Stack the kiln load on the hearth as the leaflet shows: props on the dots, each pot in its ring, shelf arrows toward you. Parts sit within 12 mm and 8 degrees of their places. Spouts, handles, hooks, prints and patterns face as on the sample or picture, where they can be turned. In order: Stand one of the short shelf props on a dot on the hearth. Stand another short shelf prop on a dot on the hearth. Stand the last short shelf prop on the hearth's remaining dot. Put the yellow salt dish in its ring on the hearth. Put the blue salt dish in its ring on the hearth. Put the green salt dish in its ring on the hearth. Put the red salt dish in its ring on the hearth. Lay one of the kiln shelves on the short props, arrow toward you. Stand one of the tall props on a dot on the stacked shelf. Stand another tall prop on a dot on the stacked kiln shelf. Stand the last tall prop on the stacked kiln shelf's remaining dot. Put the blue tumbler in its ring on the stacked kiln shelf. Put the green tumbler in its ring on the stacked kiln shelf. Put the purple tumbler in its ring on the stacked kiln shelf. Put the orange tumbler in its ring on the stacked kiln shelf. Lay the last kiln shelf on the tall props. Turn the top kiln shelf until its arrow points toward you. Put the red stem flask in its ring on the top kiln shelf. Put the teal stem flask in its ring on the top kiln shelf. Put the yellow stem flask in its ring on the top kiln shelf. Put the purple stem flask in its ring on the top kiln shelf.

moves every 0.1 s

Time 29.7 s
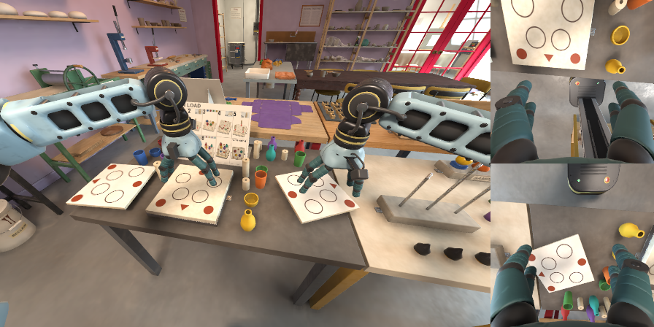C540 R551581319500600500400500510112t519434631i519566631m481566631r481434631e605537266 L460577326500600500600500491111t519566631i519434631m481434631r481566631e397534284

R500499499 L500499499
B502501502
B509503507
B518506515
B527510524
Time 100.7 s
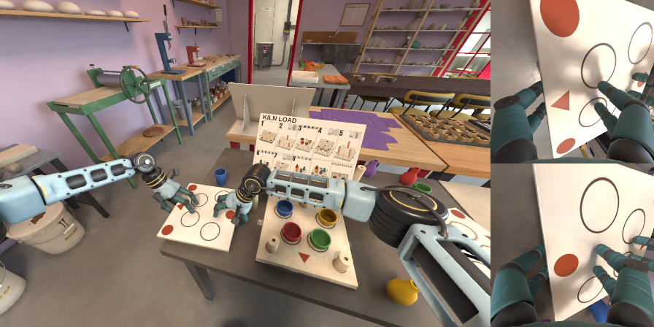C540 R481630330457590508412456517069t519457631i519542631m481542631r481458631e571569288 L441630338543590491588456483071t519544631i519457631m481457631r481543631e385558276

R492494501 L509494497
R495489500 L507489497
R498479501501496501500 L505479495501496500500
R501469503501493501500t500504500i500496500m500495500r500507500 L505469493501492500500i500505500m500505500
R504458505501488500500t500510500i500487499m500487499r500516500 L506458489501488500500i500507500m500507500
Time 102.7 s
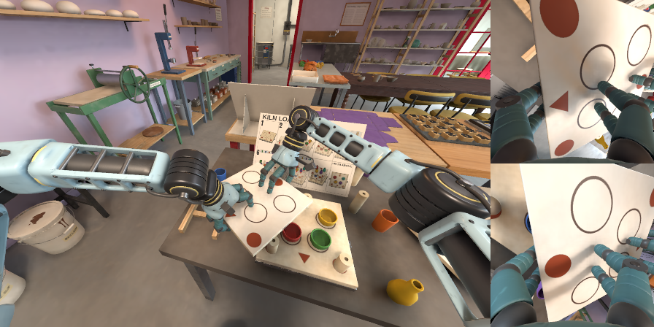C540 R522599338467590471433456440070t519451631i519538631m481537631r481451631e577558287 L493599312532590529567457561068t519544631i519459631m481459631r481543631e397540285

R540497497501477499500t500517500i500484498m500484498r500525499 L566497478501478499500e579477536
R539497496500477500500t500513500i500491499m500491499r500520500 L567496480501478499500i500508500m500508500e585480529
R538498494500477500500t500507500i500500501m500500501r500512500 L567497481501478499500i500508500e588485521
R537499493500477499500t500503500i500506501m500505501r500508500 L567497482501478499500
R537500492501478499500t500502501i500508501m500507501r500506501e505492498 L567499483501479499500
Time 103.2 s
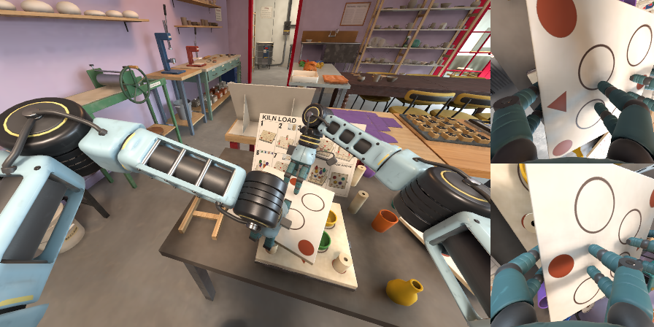C540 R538600337477590462454456423060t519456631i519532631m481532631r481455631e578557286 L518600304522590537546457578071t519544631i519456631m481455631r481543631e429532297

R536501492501479499500t500502500i500508500m500507500r500505500e506492499 L566500484501479499500
R533503492501481499500t500502500i500506500m500506500r500505500e507492498 L560503486501481499500
R529505492500483499500i500505500r500505500e506494497 L553505488501484499500m500512500
R520508493500486499500m500504500e503495498 L539508491501487499500
R512508495500490499500t500504501 L526508494501491499500i500510500
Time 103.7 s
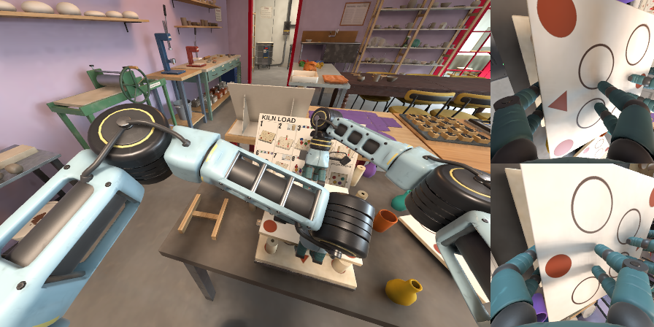C540 R550603335487590458473456414072t519451630i519540631m481539631r481451630e581554285 L538603298513590542527456586071t519544631i519457631m481457631r481543631e458534294

R505506496t500507501i500498500m500499500r500510501 L513505498500494499500
R501502496501497500500t500510501i500494500m500493500r500514501 L505501500
Rt500514500i500488499m500488499r500520500
Rt500514500i500488499m500488499r500521500
Rt500510500i500495500m500495500r500516500 Lm500510500
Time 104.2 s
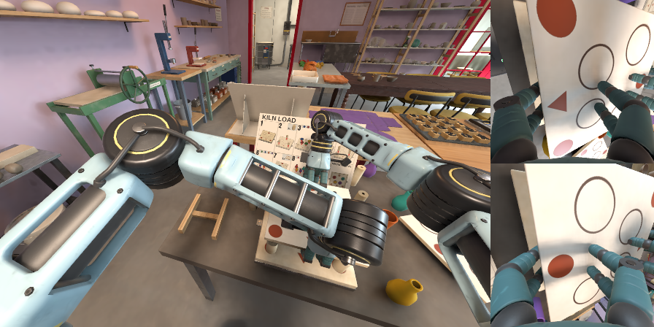C540 R551604335488590458476456413058t519456631i519530631m481530631r481456631e581554285 L541604297512590542524457587071t519544631i519456631m481456631r481543631e463535293

R498497496t500505500i500503500m500503500r500510500
R497500497t500503500i500507500m500506500r500506500 L499500503
R497505498500499499500t500502500i500508500m500507500r500505500 L499504503501499500500
R497510499t500502500i500507500m500506500r500504500 L499510503
R497514500t500502501m500505501 L499514502500498500500
R497515500501499500500i500503501r500505501 L499516501
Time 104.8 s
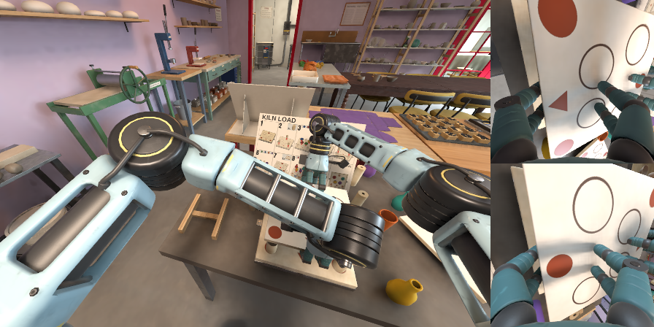C540 R551607336489590457477456414069t519453631i519538631m481537631r481453630e580556286 L541607298511590543524456587070t519544631i519457631m481457631r481543631e464536293

R498514499i500503500m500503500 L499514501
R498512498t500505500i500499500m500499500r500507501 L498512500i500507500m500509500
R499509497t500509500i500493500m500493499r500514500 L499508500m500508500
R499506498t500505500i500496500m500496500r500507500 L498505500t500505501i500500501m500502501r500505500
R499503500t500499500i500502500m500502500r500499500 L498503499i500498501m500500501
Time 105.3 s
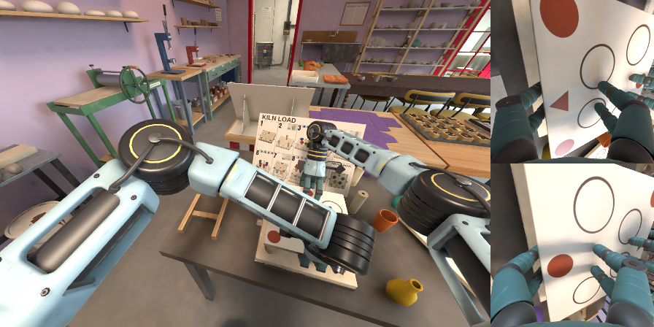C540 R551613336489590457478456413066t519454631i519536631m481536631r481454631e579558286 L541613298511590542523456587070t519545631i519458631m481458632r481544631e465539293

R499501501t500495500i500506500m500506500r500495500 L498502497i500498500m500500501
R501501503t500495500i500506500m500506500 L498501494500500500500i500499500m500499500
R502501505t500498500i500507500m500507500r500497500 L499501492i500497500
R503499507t500501500i500507500m500508500r500501500 L499499491i500496499m500496499r500501500
R503495508i500506500 L498495490i500496499m500495499
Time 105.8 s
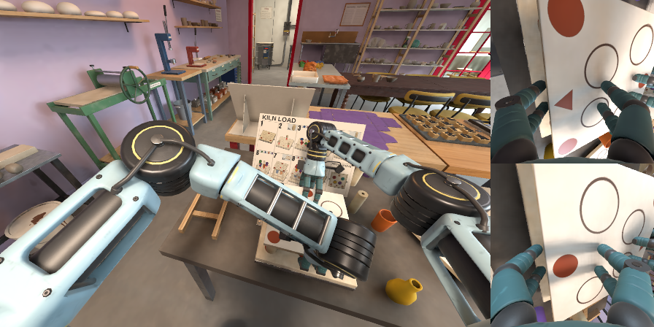C540 R552614338489590457478456413078t519450631i519545631m481544631r481450631e576559287 L541614296511590543522456587078t519549632i519454632m481455632r481548631e466539294

R503490508 L497490489
R501483507 L497484491
R500477504 L498477494
R507475501502501499500m500501500 L495474502498501500500
R519478499505504498500 L489475514496502501500
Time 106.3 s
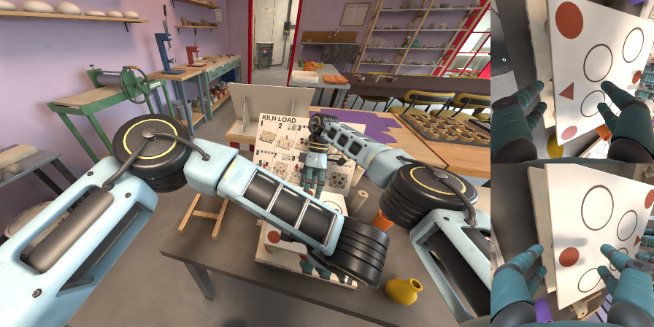C540 R553608342489590458477456413081t519451631i519548631m481548631r481451631e572556289 L540608294511590542523456587081t519549632i519452631m481452631r481548631e465537293

R536484499510508497500 L480479529492503502500
R552491500514512495500 L471483544489505504500
R562497500517515494500t500512500i500489500m500488500r500513500 L464487555486506504500t500490499i500512500m500512500r500488500
R566500500519516492500 L460491561485507505500
R567503500519516491500t500512500i500489500m500489500r500512500 L458494563484507505500t500489500i500512500m500512500r500488500
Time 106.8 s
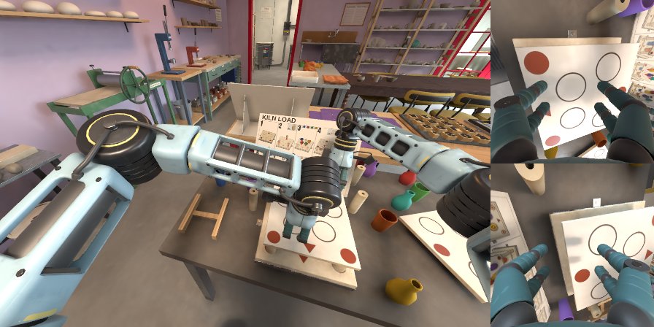C540 R570605342490596474464472411070t519457631i519544631m481543631r481457631e593552280 L531602308510595530529469590070t519544631i519457631m481457631r481543631e449538298

R566503500518516491500t500510500i500489500m500489500r500511500 L458496564484507506500t500492500i500507500
R561504500516514491500t500504500i500495500m500495500r500506500 L459500563484507506500i500507500m500506500r500494500
R550504500512512493500t500504500i500496500m500496500r500504500 L460505561485506506500t500496500i500504500
R535503500508508494500t500504499i500495499m500495499r500505499 L465511551488506506500t500499500i500502500m500502500r500498500
R519501499t500509498i500486497m500486497r500513497 L473517538491504505500t500493499i500510498m500510498r500490498
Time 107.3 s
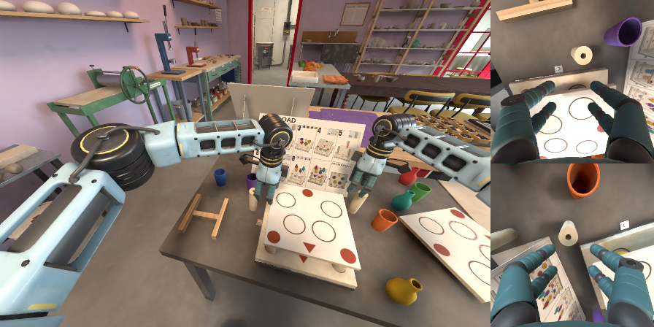C540 R596607343498600498444498417047t519469631i519532631m481532631r481469631e606552268 L514602335503600505540494591049t519533631i519468631m481467631r481533631e442544301

Rt500503499i500496499m500496499r500504499 L483517522494503504500t500497500i500502500m500503500r500497500
Rt500498501i500501501m500502501r500497501 L492512510t500494499i500508499m500508499r500492499
Ri500505501 Lt500501501i500498501m500498501r500502501
Rm500504501r500496501
hold
